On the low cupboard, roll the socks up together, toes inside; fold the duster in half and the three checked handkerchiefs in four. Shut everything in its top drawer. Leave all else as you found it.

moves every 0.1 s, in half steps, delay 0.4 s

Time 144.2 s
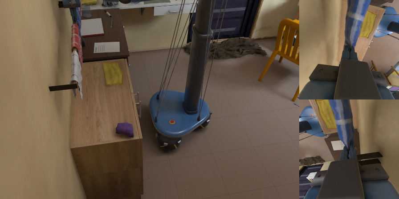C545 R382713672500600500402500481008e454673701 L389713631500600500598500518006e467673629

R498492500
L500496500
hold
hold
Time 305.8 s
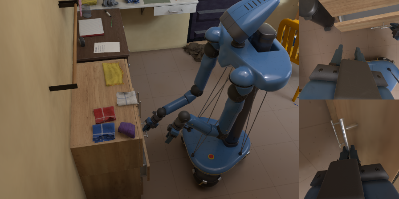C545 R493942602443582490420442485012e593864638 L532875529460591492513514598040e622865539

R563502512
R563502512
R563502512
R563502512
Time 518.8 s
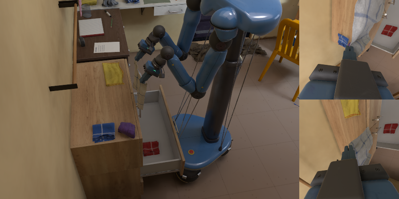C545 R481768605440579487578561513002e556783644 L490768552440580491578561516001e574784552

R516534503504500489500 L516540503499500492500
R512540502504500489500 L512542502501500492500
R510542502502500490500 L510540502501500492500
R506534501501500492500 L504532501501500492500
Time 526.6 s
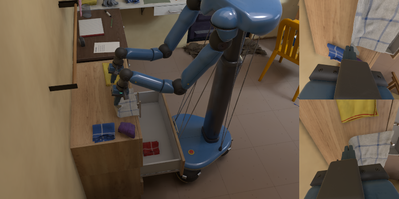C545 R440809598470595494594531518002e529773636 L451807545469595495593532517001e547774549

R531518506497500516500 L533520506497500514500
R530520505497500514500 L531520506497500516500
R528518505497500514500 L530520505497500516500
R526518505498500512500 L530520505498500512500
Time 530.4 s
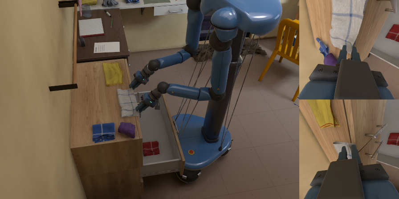C545 R470828605434575488573567513018e575785658 L484829552434574488573567513018e602785548

R512498502 L512496502
R518496503 L518496503
R524494504 L522494504
R528492505 L528494505
R530490505 L530490505
R533486506 L533484506
R531480506 L531480506
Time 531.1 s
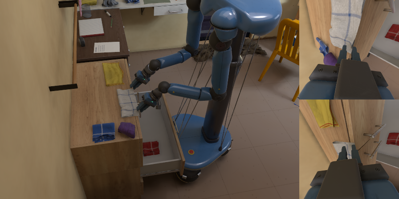C545 R472828606434575488573567513018e576785659 L486828552434574488573567513018e604784548

R519486506 L520488504
L506496501
hold
hold
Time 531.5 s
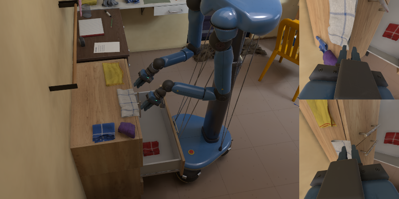C545 R479825607434574488573567513018e581785663 L493826554434574488573567513018e610783546

L500500500
R500498498502498500533 L503498496500498500540
R502490490509488496500 L511492484505494497540
R501482482516478491500 L520488469511488496540
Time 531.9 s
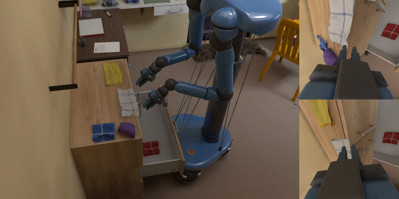C545 R482823608434574488573567513018e582784665 L495824554434574488573567513018e612783545

R498478475520474489500 L523486464513486494540
R497480473521472487500 L523486464513484494540
R497482471521472487500 L523486465513484494529
R497484471521474487500 L521488465511486494500
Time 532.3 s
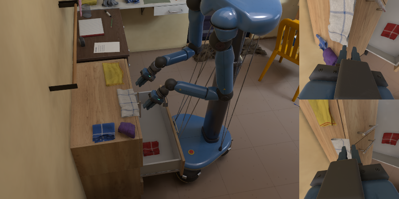C545 R482823607435575488573566516018e581785664 L496824553434574488573567514018e613783546

R497488471521474487500 L520490467512486492500
R496490469521472487500 L522490469514484492500
R496494467520472489500 L522490469513484494500
R494496464518472489500 L521494471511484494500
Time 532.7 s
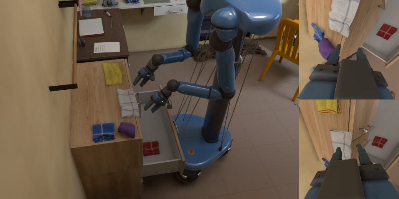C545 R481818601445583488572554543051e574785658 L501820545440579488573561531059e616782549

R495498460516472489500 L521496471511484494500
R494500456512470488500 L521494473511482494500
R493502452510468488500 L521496473511480494500
R491502450510468488500 L521496475511480494500
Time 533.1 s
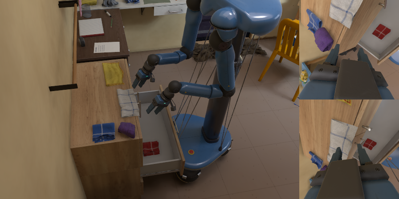C545 R480816594455589491565539565051e565785650 L506818538445583490572553545060e617781553

R490504445510468488500 L523496476509482494500
R488504443510468488500 L523496476511482494500
R488504443512468488500 L520496477511480494500
R490504443512470488500 L518496479511480496500
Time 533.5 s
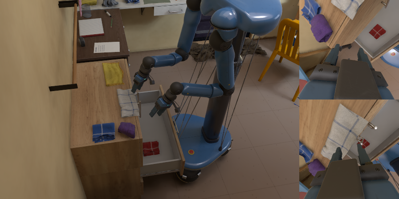C545 R479816584466593491551526582051e556783641 L511817532450586490567545559060e617781556

R490504445510470488500 L518498481511482496500
R487506447510468488500 L518498481511482494500
R489506447510468488500 L515498484509482494500
R491508450508470489500 L512500488509482494500
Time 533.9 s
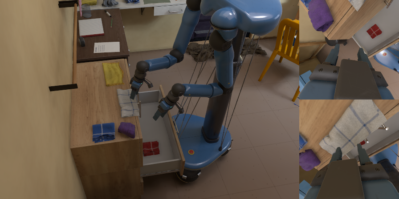C545 R477817573475597492533516593051e546778631 L515817527455589491560538570060e615782559

R492514454506474489500 L512502490509484494500
R492520456506476489500 L510500490507486495500
R492526456504476489500 L508500491505486495500
R493528460504478489500 L507500493505488495500
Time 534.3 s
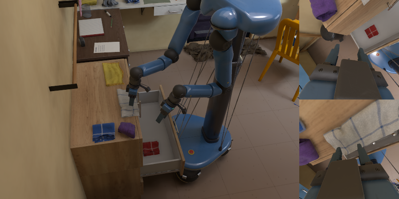C545 R474819560487599497508504600051e536770619 L519816522460591492549529582060e613782560

R496518477503486494500
R499506494
L502500500500500500500
hold
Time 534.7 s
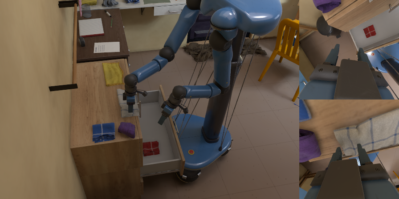C545 R472824549496600501488499599051e528759608 L522816520465593493540522589060e610783560

hold
hold
R500514500500500498500
R498526502
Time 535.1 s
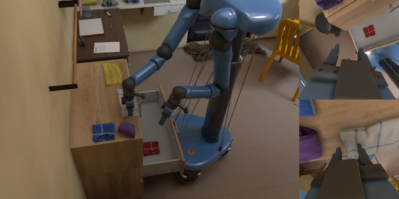C545 R471826546499600502482498598051e525753604 L522816519466594494538520590060e610783560

R498524502498500498500 L500498500
R500520502
R500516500
R500512498
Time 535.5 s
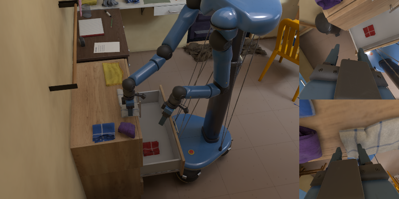C545 R472827547499600502482498598051e524753604 L522816520466594494538520590060e610783560

R502508500
R502506500
hold
hold
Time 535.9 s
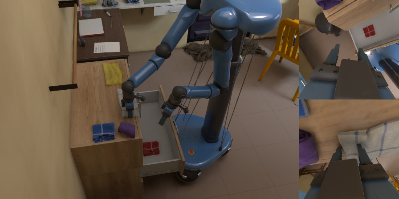C545 R471832547500600501482499598051e523750602 L522816520466594494538520590060e610783560

hold
R502506500500500500494
hold
hold
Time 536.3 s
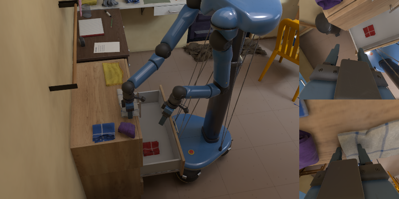C545 R471833547500600501482499598051e522749602 L522816520466594494538520590060e610783560

hold
hold
hold
R502506502498500498493
R501506504
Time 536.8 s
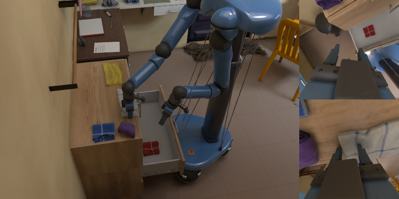C545 R471833547499600502482498598049e522749602 L522816520466594494538520590060e610783560

R501506506500500500494
R501506508
R501506508500500500494
R500506510
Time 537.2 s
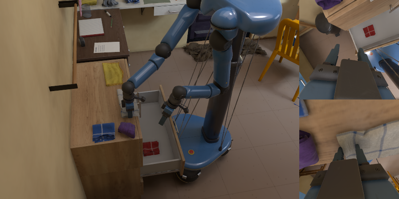C545 R471833547500600502482498598038e522749602 L522816520466594494538520590060e610783560

R500506510500500498494
R498506510
R499506508502500500495
R500506510
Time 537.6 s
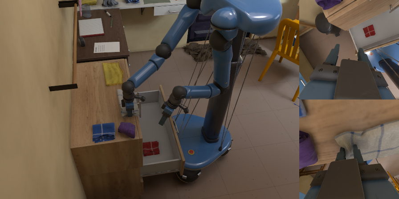C545 R471833548500600502482498598026e523751603 L522816520466594494538520590060e610783560

R500506510500500500492
R500506512502500498492
R499506514504500499495
R497506516506500501495
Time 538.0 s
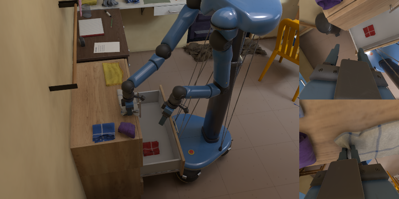C545 R471833549500600502482498598015e523752604 L522816520466594494538520590060e610783560

R497506514506500501495
R501506508
hold
hold
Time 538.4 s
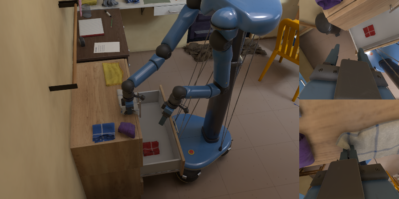C545 R470833551500600503482497598009e523753605 L522816520466594494538520590060e610783560

R501502504498500498500
R501496506494500497500
R499488506492500499500
R499482504490500498500
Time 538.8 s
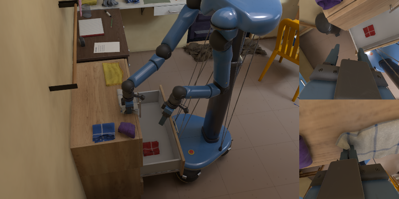C545 R470833552499600506482494598009e523753605 L522816519466594494538520590060e610783560

R501480504490500498500
R501482504490500498500
R499486504492500499500
hold
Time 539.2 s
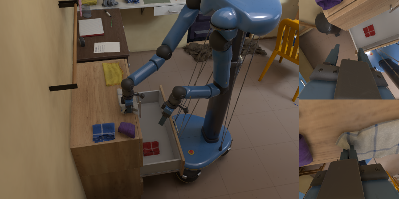C545 R470831553500600501482499598009e524756608 L522816520466594494538520590060e610783560

hold
hold
hold
R499482506492500499500
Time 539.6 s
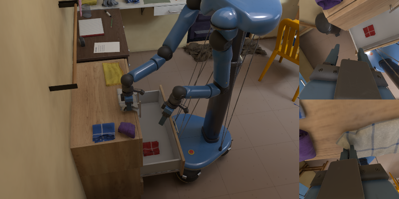C545 R470828554501600494482506598009e526760612 L522816520466594494538520590060e610783560

R497466514484500499500
R496464520482500499500
R496466522482500499500
R494470521482500499500
R494476523484500497500
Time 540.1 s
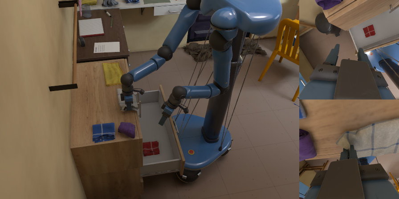C545 R470826554502600492482508598009e527761613 L522816519466594494538520590060e610783560

R493480527484500497500
R495486530484500499500
R494488535484500501500
R491488539484500501500
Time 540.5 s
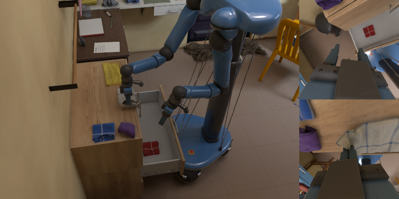C545 R469819558502598478482522596009e529767621 L522816520466594494538520590060e610783560

R490490541484500499500
R490492541484498499500
R491494539484498499500
R493498537486500499500
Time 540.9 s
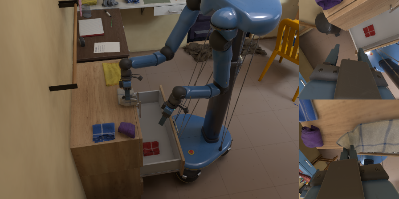C545 R467815565503594466482534592009e531772629 L522816519466594494538520590060e610783560

R491504537488500500500
R492508535488500500500
R492512535490500500500
R492516535490498500500
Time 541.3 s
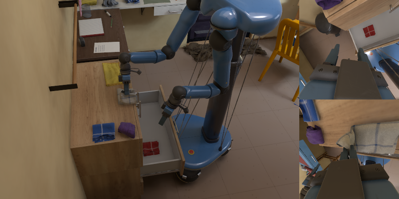C545 R465813573504590456482544588009e533775636 L522816520466594494538520590060e610783560

R492520531490498500500
R493520529490500500500
R495520528490500498500
R496520524492500499500
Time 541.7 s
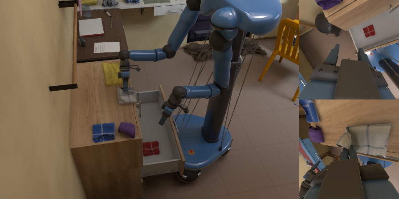C545 R463815582504585447482553583009e535777642 L522816520466594494538520590060e610783560

R496520524496500501500
R496522522498500502500
R496522520496500499500
R497522518496500499500
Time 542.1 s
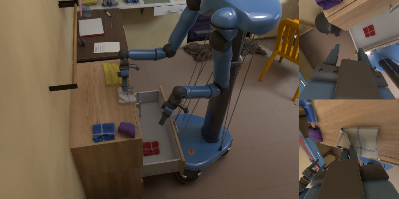C545 R462819589505580440481560578009e536778646 L522816520466594494538520590060e610783560

R497524516496500501500
R499524514
R499514508498500500500
hold
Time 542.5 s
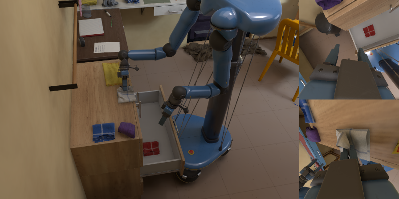C545 R461824593505578437481562576009e536778648 L522816520466594494538520590060e610783560

R500498500 L500500500
hold
hold
hold
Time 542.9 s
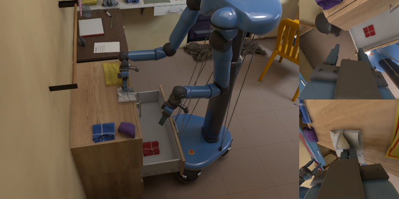C545 R460829596505576435481564574009e536778649 L522816520466594494538520590060e610783560

R501500506
R499500514502498500500
R497502516504500501500
R497502514508500501510
R498502510520502504505
R499500506531502506517
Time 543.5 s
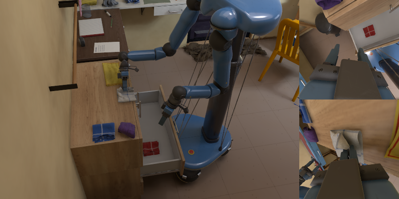C545 R460828597505576436481564574009e536778649 L522816520466594494538520590060e610783560

R499498504533502506500
R499498508531504506525
R498500512531504506500
R497502516531502506500
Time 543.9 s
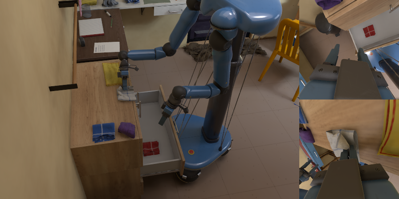C545 R460829600504581442480558579009e536778649 L522816520466594494538520590060e610783560

R497502516530502505500
R497500514528502505500
R497500516526502505500
R497500516522502504500
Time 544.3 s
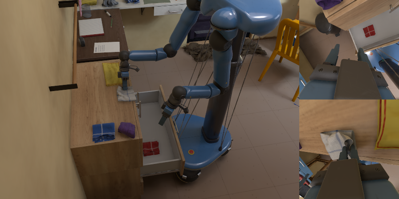C545 R460829602499593464480535591014e537778646 L522816519466594494538520590060e610783560

R499498514516502503500
R497492514512500502500
R498480512508500501500
R501468506504500501500
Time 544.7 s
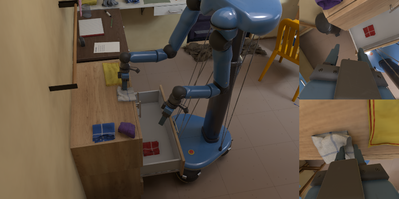C545 R459829605494599484481514597038e537778643 L522816520466594494538520590060e610783560

R509460496502500500500
R519454487
R526454478
R529458475
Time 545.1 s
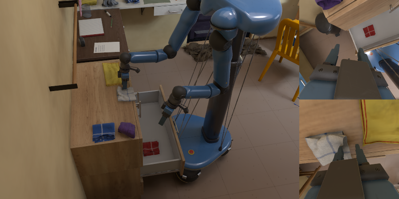C545 R458827608492600494481504598040e537777642 L522816520466594494538520590060e610783560

R519474483
hold
hold
hold
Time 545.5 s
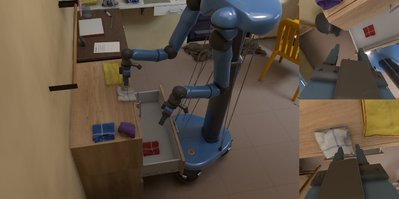C545 R461819606492600495481503598040e538778641 L522816520466594494538520590060e610783560

R504500499503486507520
R509500496506472513500
R511502494508468514500
R511502496508468514500
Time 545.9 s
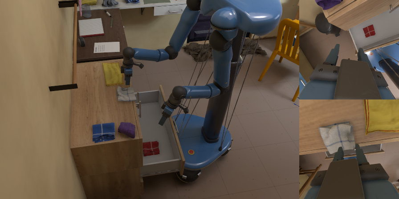C545 R464814603492600495481503598040e538778640 L522816519466594494538520590060e610783560

R511502496507466516500
R509504496507466516500
R509504496508468514500
R509504494508468514500
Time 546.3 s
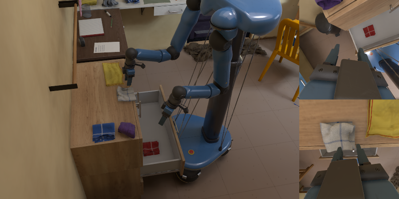C545 R466814603486599497465498594052e542779640 L522816520466594494538520590060e610783560

R509506494507468516500
R509506494507468516500
R509506494508468514500
R507506493508468514500
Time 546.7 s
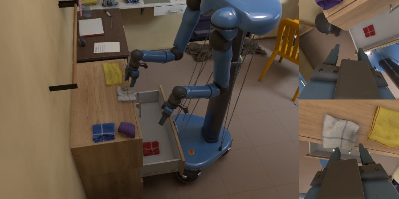C545 R468815602475597498443488581060e548781642 L522816520466594494538520590060e610783560

R509508494508468514500
R507508493509468516500
R507510493513470517500
R509512494515472517500
